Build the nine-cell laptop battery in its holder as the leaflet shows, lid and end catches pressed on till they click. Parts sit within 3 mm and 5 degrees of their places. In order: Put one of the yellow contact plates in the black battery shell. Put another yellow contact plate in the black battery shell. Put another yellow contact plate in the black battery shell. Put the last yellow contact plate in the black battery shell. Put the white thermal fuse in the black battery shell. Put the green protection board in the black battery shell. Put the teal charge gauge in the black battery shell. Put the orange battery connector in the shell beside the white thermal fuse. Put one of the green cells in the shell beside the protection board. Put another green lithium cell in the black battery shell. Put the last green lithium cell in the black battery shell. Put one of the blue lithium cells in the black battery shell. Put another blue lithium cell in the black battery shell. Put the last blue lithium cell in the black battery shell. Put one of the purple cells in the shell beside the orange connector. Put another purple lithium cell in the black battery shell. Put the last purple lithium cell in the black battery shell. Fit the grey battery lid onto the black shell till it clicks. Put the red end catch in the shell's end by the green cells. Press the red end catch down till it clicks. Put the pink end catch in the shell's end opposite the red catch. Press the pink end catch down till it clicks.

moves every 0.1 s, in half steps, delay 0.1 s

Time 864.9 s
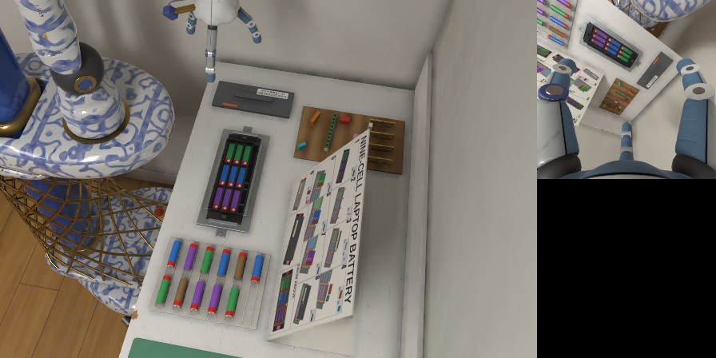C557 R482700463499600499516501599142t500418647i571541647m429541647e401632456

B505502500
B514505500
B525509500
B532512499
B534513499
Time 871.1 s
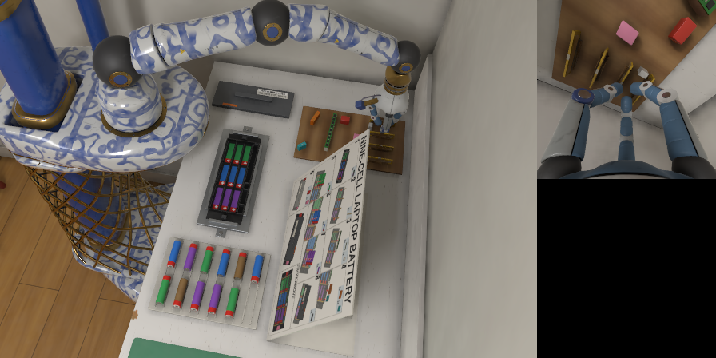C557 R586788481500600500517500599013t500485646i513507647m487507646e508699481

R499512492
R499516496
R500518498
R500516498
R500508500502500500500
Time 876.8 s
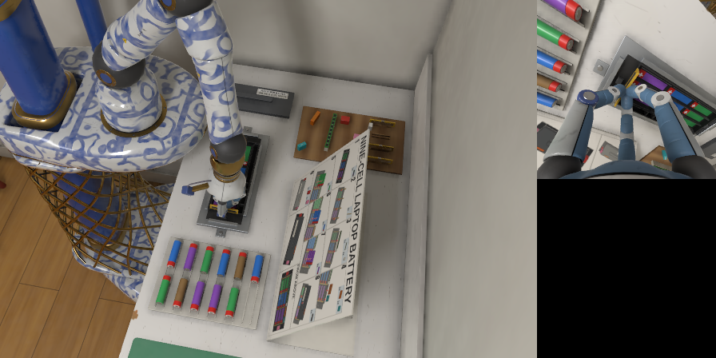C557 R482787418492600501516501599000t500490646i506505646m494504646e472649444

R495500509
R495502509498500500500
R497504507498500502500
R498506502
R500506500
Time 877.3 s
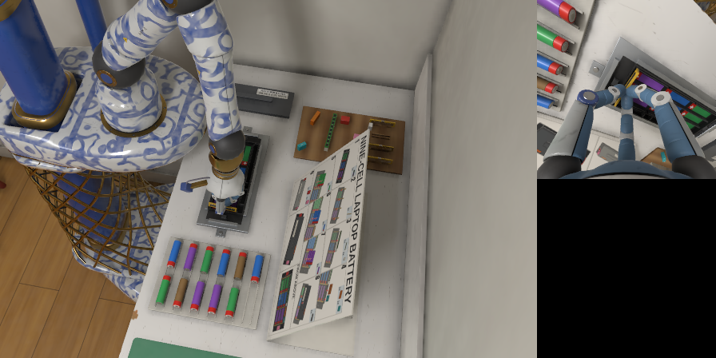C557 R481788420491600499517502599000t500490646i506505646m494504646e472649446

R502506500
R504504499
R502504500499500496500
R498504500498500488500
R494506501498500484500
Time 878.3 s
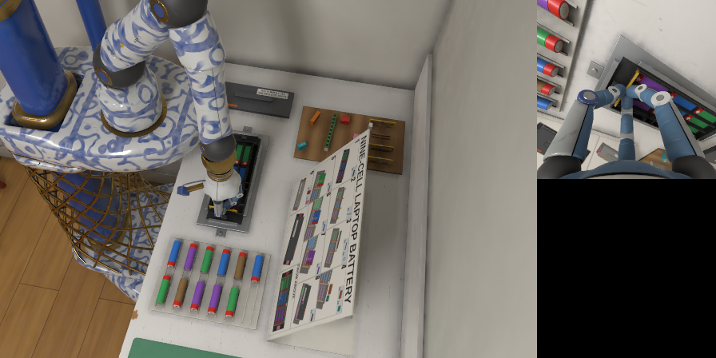C557 R481791420499600497517503599000t500490646i506505646m494504646e469649438

hold
Rt500508496i491494494m509494494
Rt500501498i498498497m502498497
Rt500491500i509504500m491504500
Rt500486500i514507500m485507501
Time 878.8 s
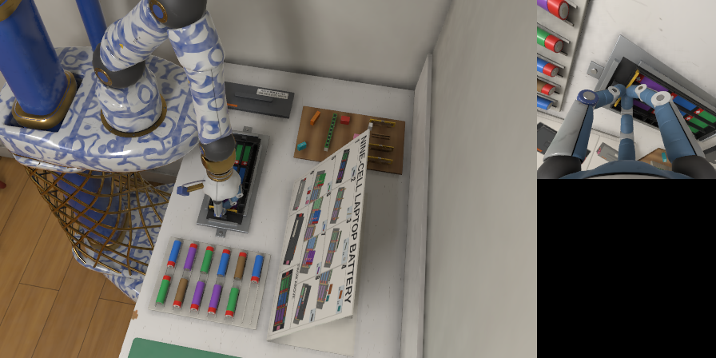C557 R481791420500600497517503598001t500490646i506505646m494505646e469649438

Rt500487500i514507501
Rt500493500i509505501
Rm497502500
Rm499501500
R500498500
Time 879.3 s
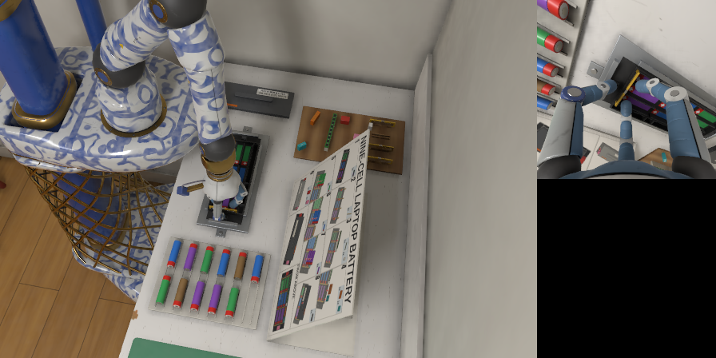C557 R481791420499600497517503598032t500475646i521512646m480511647e469649438

R500490500
R500482502
R505468505
R515462518
R537472541
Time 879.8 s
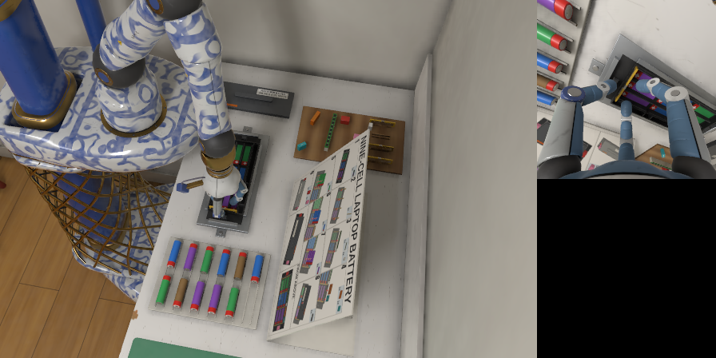C557 R481787420500600497517503598033t500475646i521512647m479512646e467646442

R561488565
R581496580502500500500
R593498589e540514573
R601500587e542520574
R606500583502500500500e539524565
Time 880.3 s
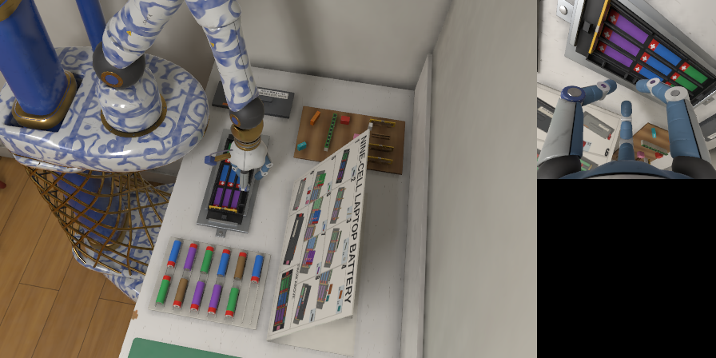C557 R498783437499600498517503598033t500475646i521512647m479512646e473646460

R611498576e537530555
R614498569e540536548
R617500563504500497500e543542542
R622500556
R625498547
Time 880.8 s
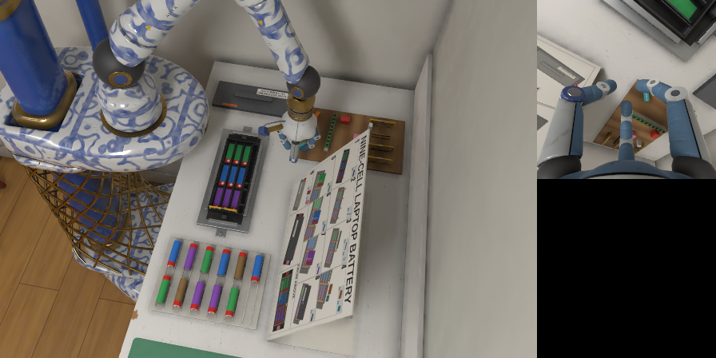C557 R529783457499600498518502598033t500475646i521512647m479512646e484655476

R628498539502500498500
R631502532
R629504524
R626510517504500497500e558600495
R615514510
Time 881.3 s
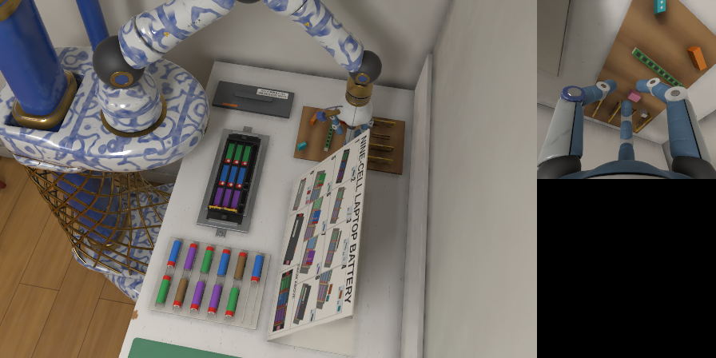C557 R564784468499600499518501598033t500475646i521512647m479512646e498674481

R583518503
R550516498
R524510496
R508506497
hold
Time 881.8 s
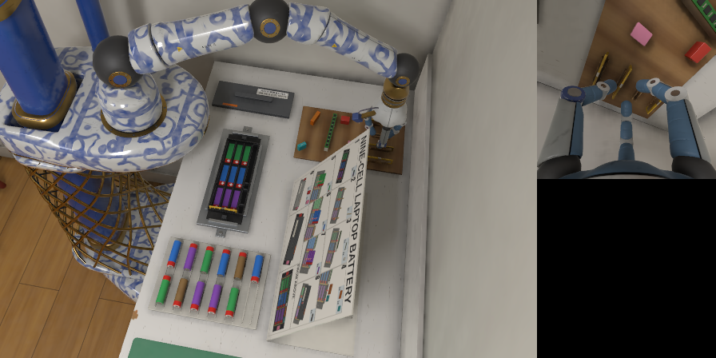C557 R583787470499600500518500598033t500475646i521512647m479512646e508695478

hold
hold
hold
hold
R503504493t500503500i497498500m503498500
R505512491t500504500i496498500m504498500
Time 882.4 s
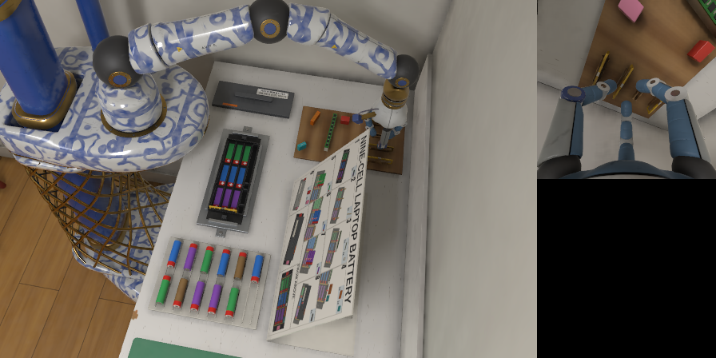C557 R583788470500600501518500598033t500475646i521512647m479512646e508695477

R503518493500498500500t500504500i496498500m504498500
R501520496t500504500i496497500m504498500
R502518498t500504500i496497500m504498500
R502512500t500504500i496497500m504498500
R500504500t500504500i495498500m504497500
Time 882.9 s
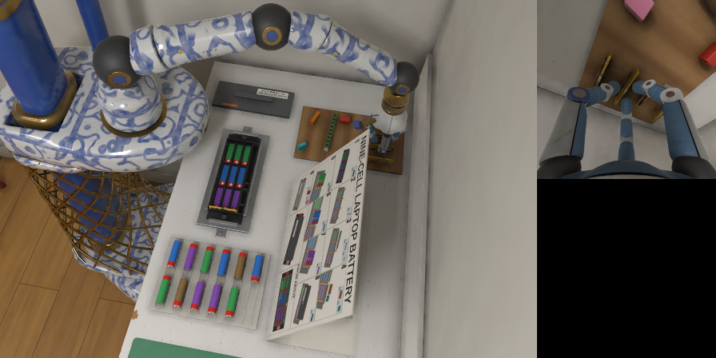C557 R584792469500600500517500599021t500481646i516509647m485509647e509699476

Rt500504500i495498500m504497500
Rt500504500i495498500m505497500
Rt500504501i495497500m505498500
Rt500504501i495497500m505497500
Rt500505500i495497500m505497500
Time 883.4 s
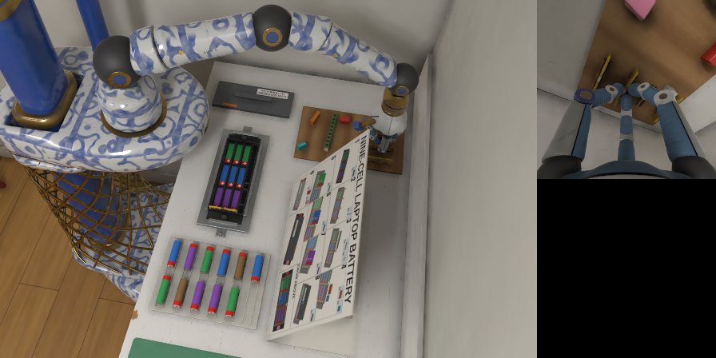C557 R584793469500600500517500599007t500487647i509506647m491505647e509699476

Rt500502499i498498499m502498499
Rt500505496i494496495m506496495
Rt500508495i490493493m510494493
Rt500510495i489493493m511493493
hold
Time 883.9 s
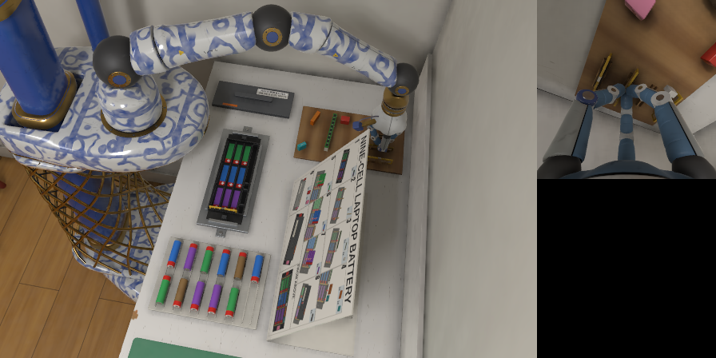C557 R584793469500600500517500599001t500489646i506504646m494504646e509699476

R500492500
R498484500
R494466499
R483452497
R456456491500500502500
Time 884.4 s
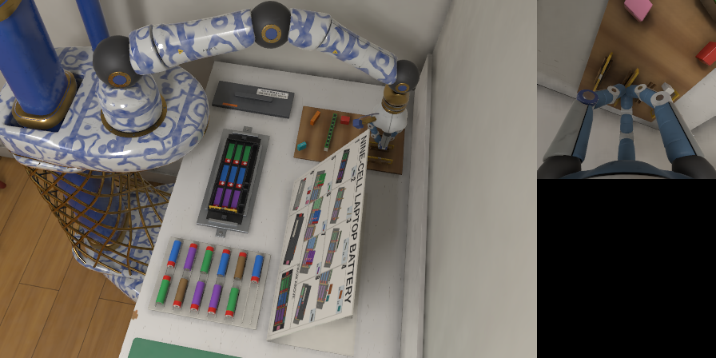C557 R583789469500600500517500599000t500490646i506504646m494504646e508696476

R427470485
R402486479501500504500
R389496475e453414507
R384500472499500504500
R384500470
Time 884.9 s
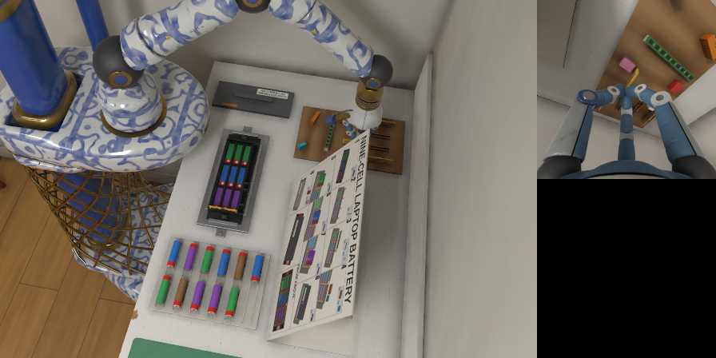C557 R563782464499600501517499599000t500490646i506504646m494504646e498673478

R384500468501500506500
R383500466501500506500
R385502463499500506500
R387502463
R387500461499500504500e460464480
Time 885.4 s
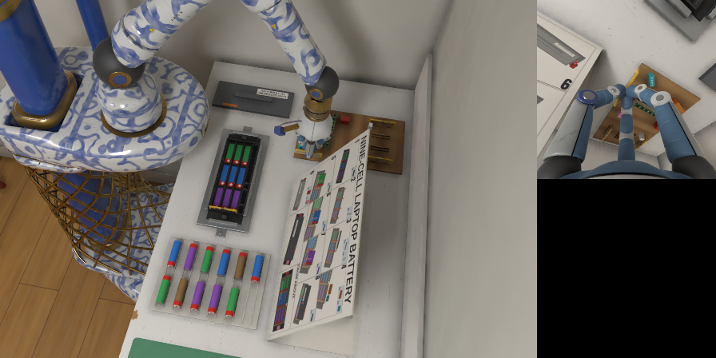C557 R531782455496600501517500599000t500490646i506504646m494504646e485656473

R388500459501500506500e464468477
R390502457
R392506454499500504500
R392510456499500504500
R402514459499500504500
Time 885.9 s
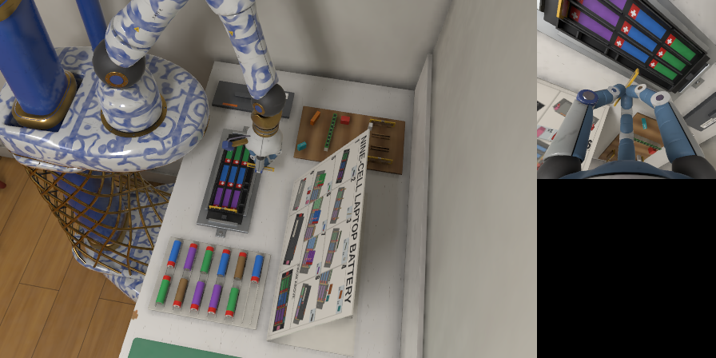C557 R501783444494600501517500599000t500490646i506504646m494504646e475647465

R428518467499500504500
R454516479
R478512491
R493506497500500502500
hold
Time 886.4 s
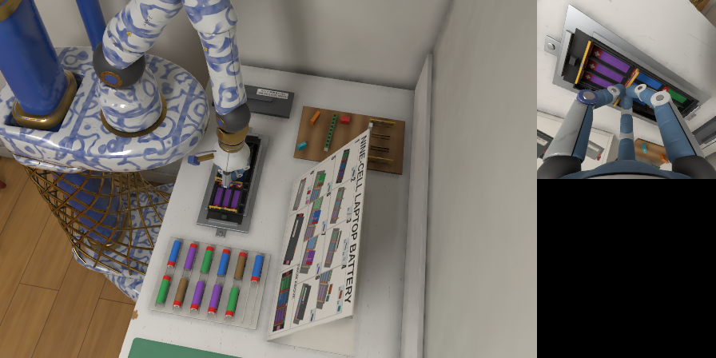C557 R483786437492600501517500599000t500490646i506504646m494504646e472646455

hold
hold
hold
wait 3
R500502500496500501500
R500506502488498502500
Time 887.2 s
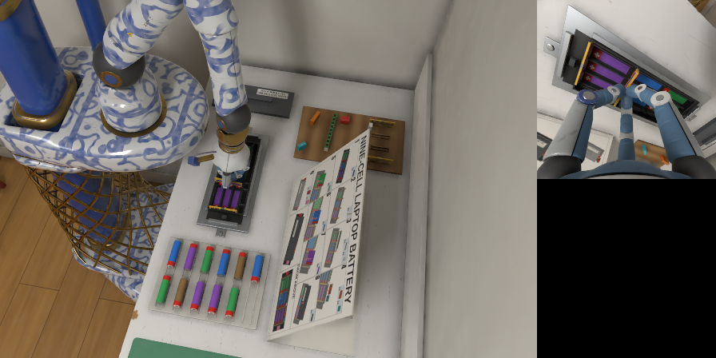C557 R484787437491600501517500599000t500490646i506504646m494504646e473646455

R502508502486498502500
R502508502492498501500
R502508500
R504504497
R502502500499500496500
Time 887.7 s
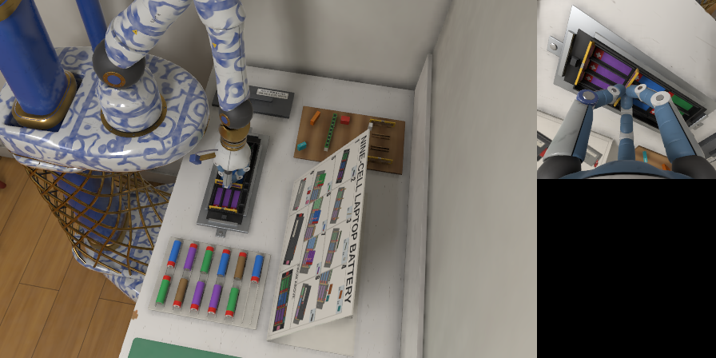C557 R484789437490599494516508598000t500490646i506504646m494504646e476648461

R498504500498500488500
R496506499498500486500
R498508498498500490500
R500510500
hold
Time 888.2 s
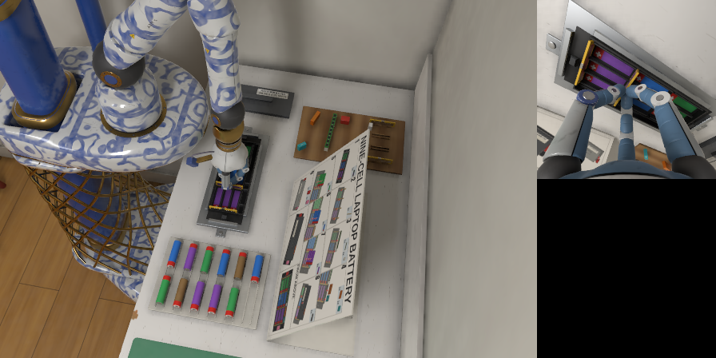C557 R484790437498600492516508598000t500490646i506504646m494504646e475648455

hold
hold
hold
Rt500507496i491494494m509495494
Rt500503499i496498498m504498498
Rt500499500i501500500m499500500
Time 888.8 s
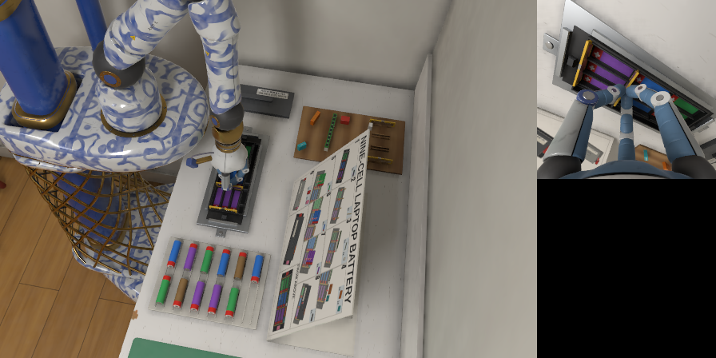C557 R484791437498600492516508598001t500490646i506504646m494504646e475648454

Rt500499500i501501500m499501500
Rt500499500i501501500m498501500
Rt500498500i502501500m498501500
Rt500496500i504502500m496502500
Rt500490500i510505500m490505500
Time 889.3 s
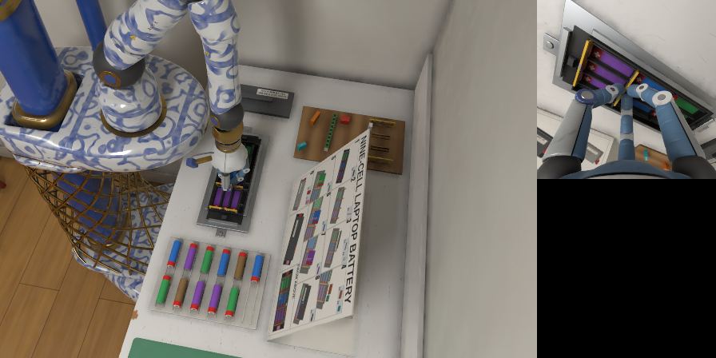C557 R484791437498600492516508598006t500487647i508506647m492505647e475648454

Rt500489500i512506500m488506500
Rt500493500
hold
hold
hold
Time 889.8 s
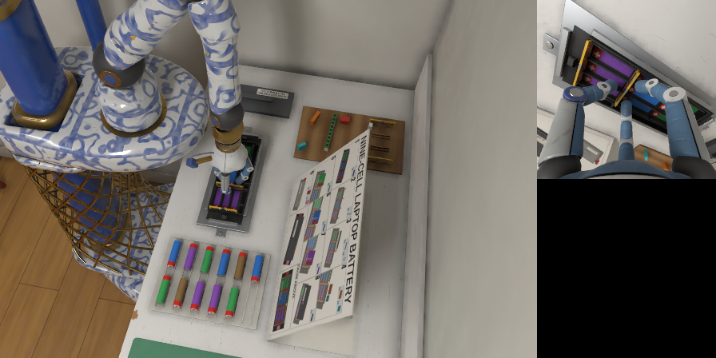C557 R484791437498600492516508598031t500476647i520512647m480512646e475648454

R500494500
R502486500
R504474501
R509462507
R532466521
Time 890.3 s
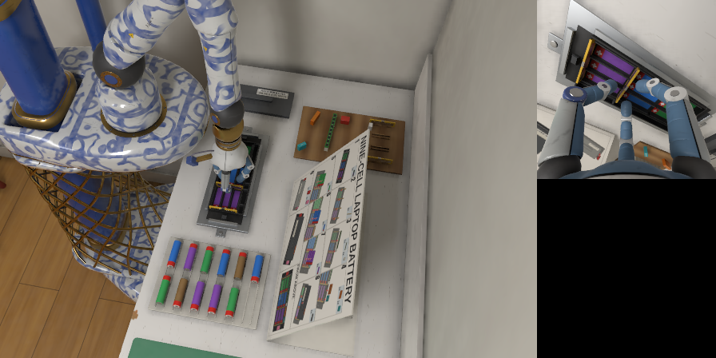C557 R484788437498600492516508598032t500476647i521512647m479512647e472646457

R564480534502500500500
R592492546e525516559
R608498554502500500500e536526561
R615500561504500497500e539530553
R617500561504500497500
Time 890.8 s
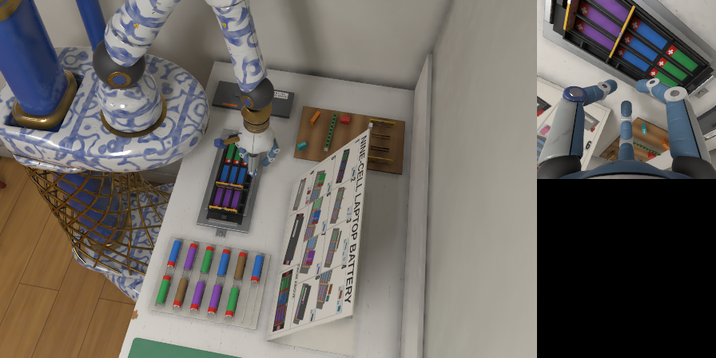C557 R503783447498600493516507598032t500476647i521512647m479512647e475647472

R616498559
R617498561504498499500
R617500561
R618500556504500497500
R616500557506500497500e542558524
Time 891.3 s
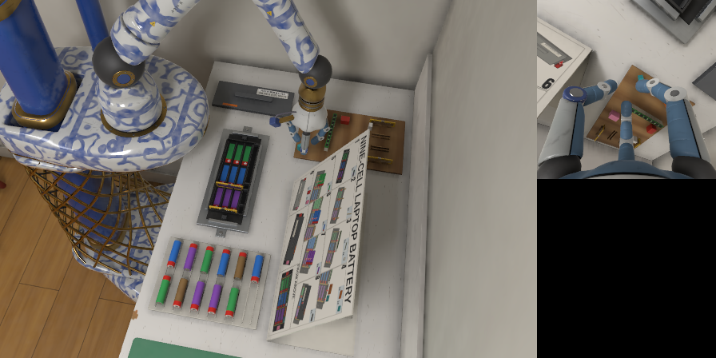C557 R535783463498600495516505599032t500476647i521512647m479512647e486658483

R616500559
R618502558504500497500
R618502558503500495500
R614508553503500495500
R609514550506500497500
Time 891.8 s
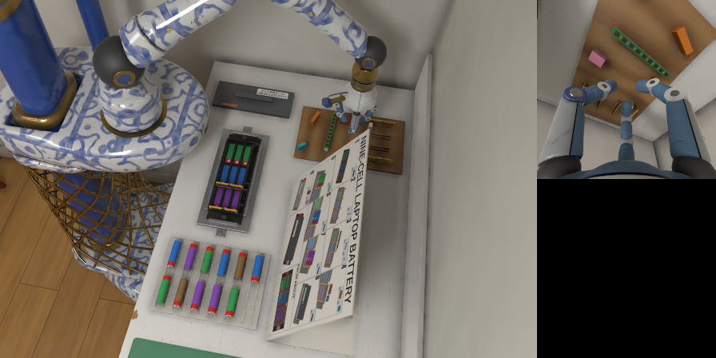C557 R567783480499600498516502599032t500476647i521512647m479512647e498678489

R587518537
R556518524
R528512512
R512508500
hold
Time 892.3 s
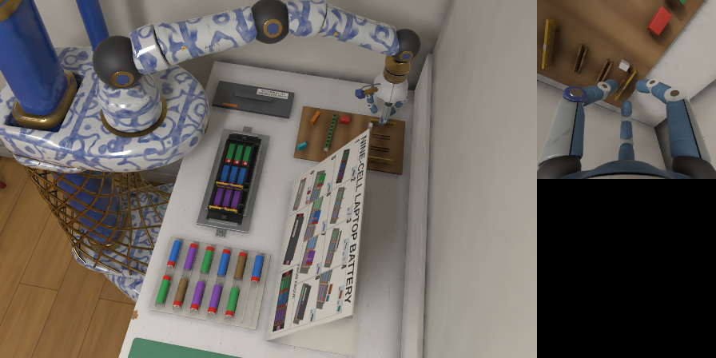C557 R586787489499600500516500599032t500476647i521512647m479512647e508703485

hold
hold
hold
hold
R502504502t500505500i496498500m504498500
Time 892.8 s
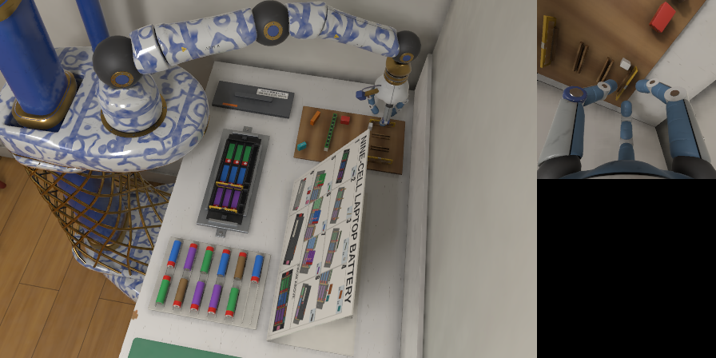C557 R587788489500600500516500599032t500476647i521512647m479512647e508704485

R504512501500502500500t500506500i496497500
R504520501t500506500i496497500m504498500
R504522499t500506500i495497500m504497500
R502518500t500506500i495498500m504497500
R500512500t500506500i495497500m504497500
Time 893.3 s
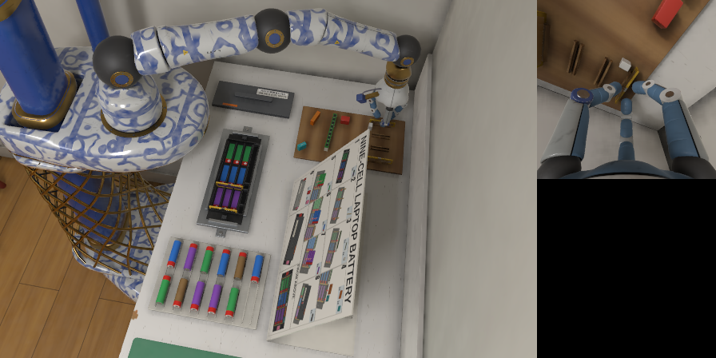C557 R588792489500600500517500599019t500484647i515509647m484509647e509708484

R500504500t500506500i495497500m505498500
Rt500506500i495497500m505498500
Rt500506500i495497500m505498500
Rt500500499i494496499m505497499
Ri494495499m505496500
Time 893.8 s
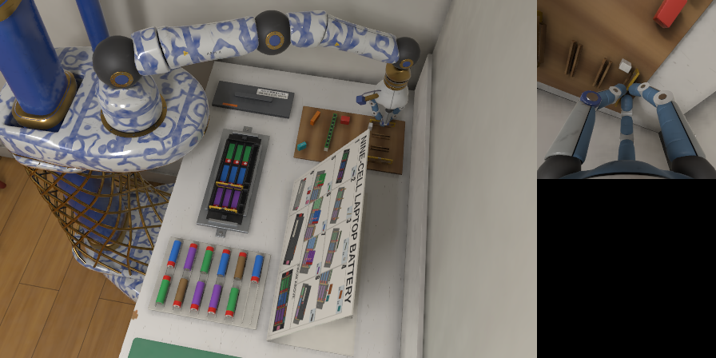C557 R588793489500600500517500599006t500491648i510507648m490507647e509709484

Rm505496499
Rt500503499i497498498m502498499
Rt500507497i494496496m505497496
Rt500511495i490494493m508495494
Rt500512495i488492492m511493493
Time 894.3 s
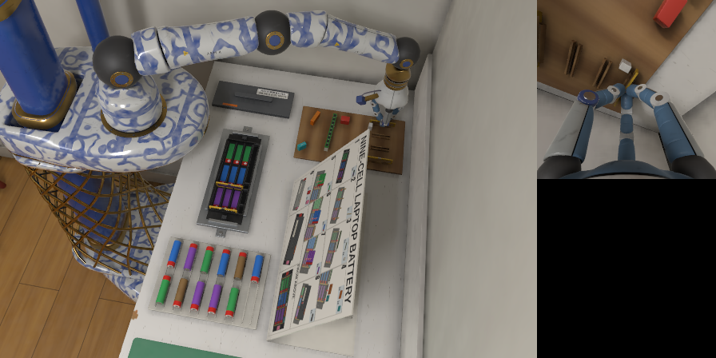C557 R588793489500600500517500599002t500489647i506504647m493505647e509709484

Rt500511495
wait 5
Rt500508495i491493493m508495494
Rt500499498i501499497m499500498
Rt500489499i511505499m489505500
Rt500486500i515507500m486507501
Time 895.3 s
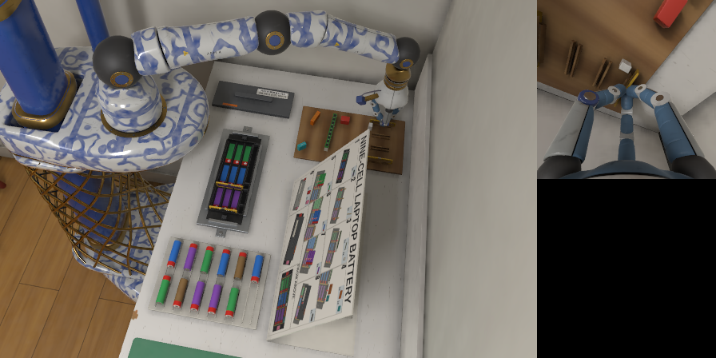C557 R588793489500600500517500599002t500490647i506505646m493505646e509709484

Rt500488500i514508501
Rt500494500i508504501m493504501
hold
hold
hold
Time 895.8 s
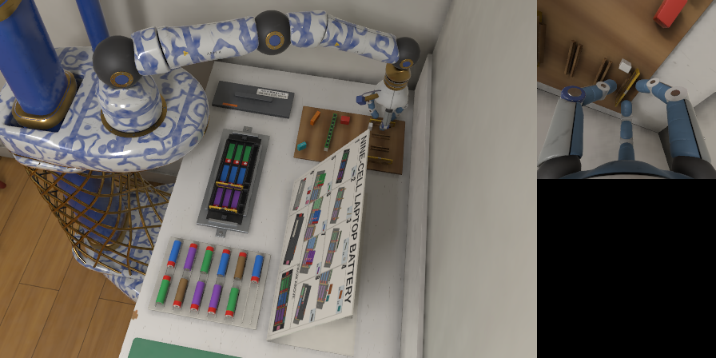C557 R588793489500600500516500599033t500475646i521512646m479512647e509709484

hold
R500494500
R500488500
R500476500
R500464500
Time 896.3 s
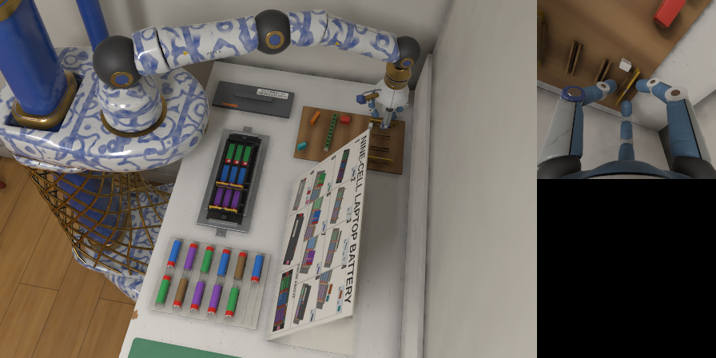C557 R588792489500600500517500599033t500475646i521512646m479512647e509709484

R498466500
hold
R500500500500502500500
R500512498
R500512498
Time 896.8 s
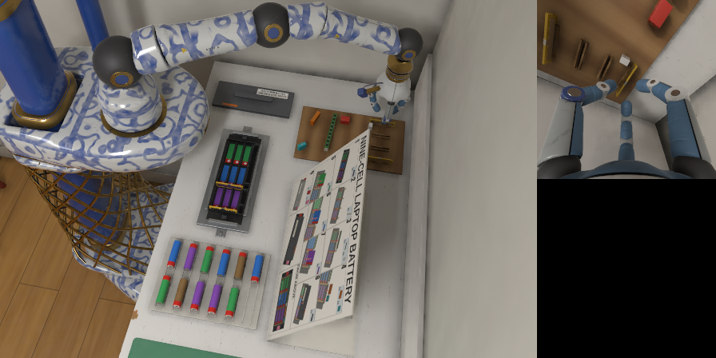C557 R588786490500600500517500599033t500475646i521512646m479512647e508705484

R500508500
R500504500
hold
hold
hold
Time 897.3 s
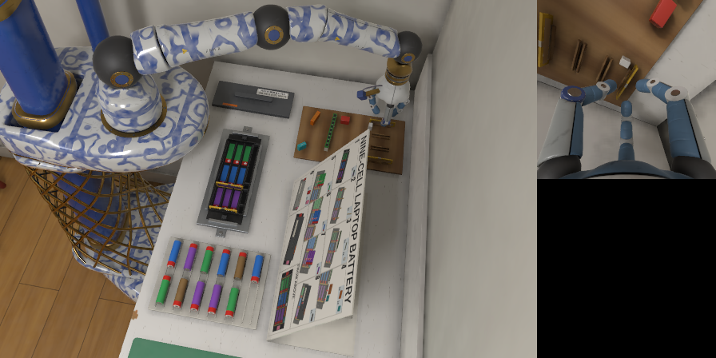C557 R588788489500600500517500598033t500475646i521512646m479512647e509706484

hold
hold
hold
hold
hold
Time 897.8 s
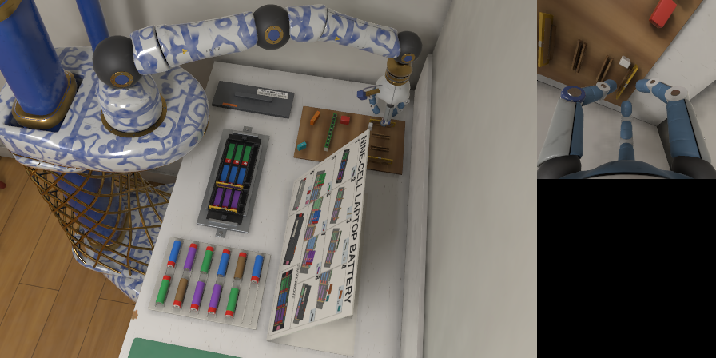C557 R588788489500600500517500598033t500475646i521512646m479512647e509706484

hold
hold
R500504500t500501500i498499500m502499500
R500510500t500504500i496498500m505497500
R500518500i496498500
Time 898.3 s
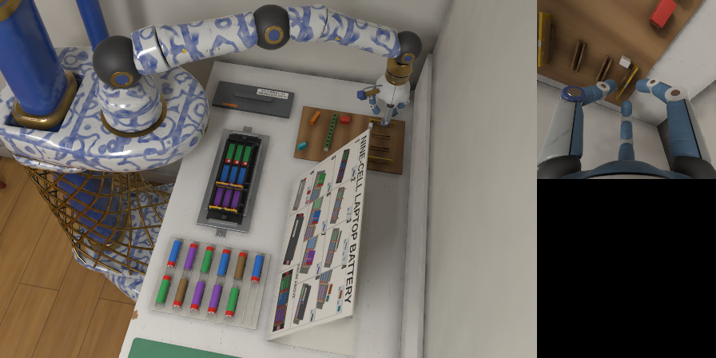C557 R588789489500600500517500598033t500475646i521512646m479512647e509706484

R500520500t500504500i496498500m505497500
R500516500t500504500i496498500m505497500
R500510500t500504500i496498500m505497500
Rt500504500i496498500m505497499
Rt500504500i496498500m505497499
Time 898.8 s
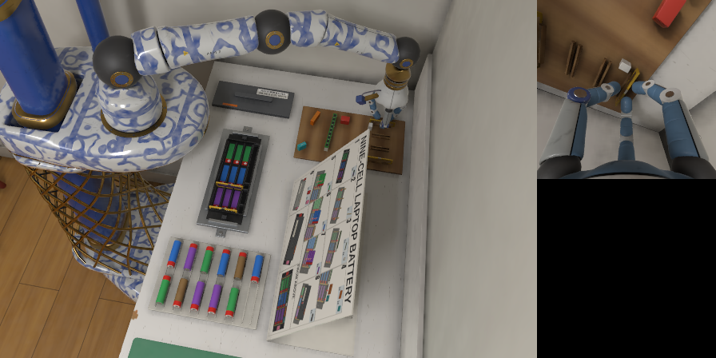C557 R588793489500600500517500598018t500482646i515509647m487508647e509709484

Rt500504500i496498500m505497500
Rt500504500i496497500
Rt500504500i496497500m504498500
Rt500504500i495497500m505497500
Rt500499500i495498500
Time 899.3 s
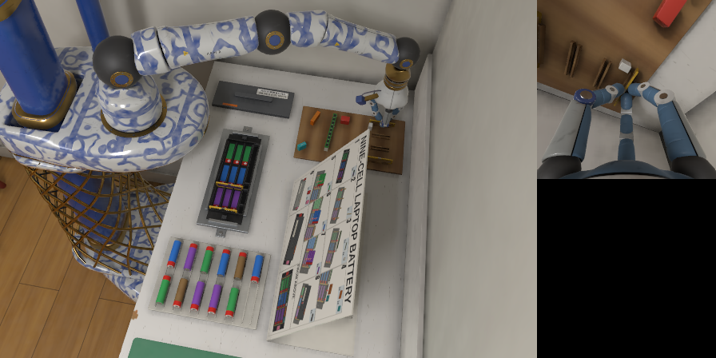C557 R588793489500600500517500598006t500488647i510505647m492505647e509709484

Ri495497500
Rt500504498i495497497m505496496
Rt500509497i492496494m509495494
Rt500511495i489494491m512493491
R498496500i489494493
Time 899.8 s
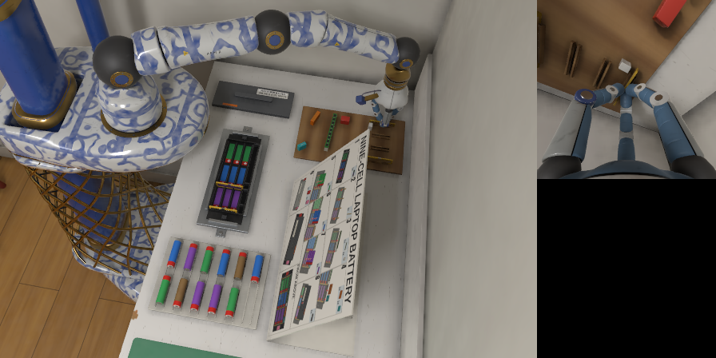C557 R588793489500600500517500598002t500488647i507503647m494503647e509709484

R498488500m512493492
R500476500t500509496
R500470500
R500474500
R500484500
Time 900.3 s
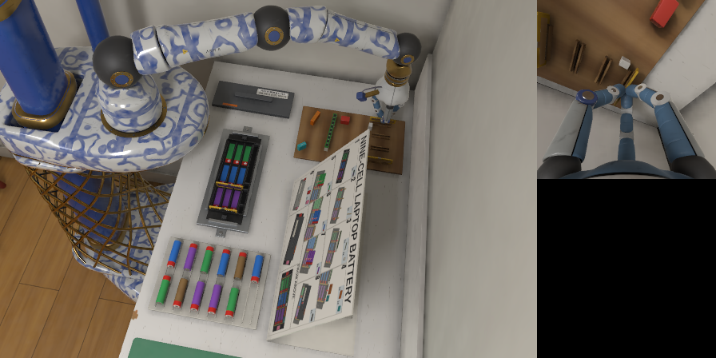C557 R588789490500600500517500598000t500489646i506504646m495503647e509706484

R500494500
hold
hold
B496499500
B486497500
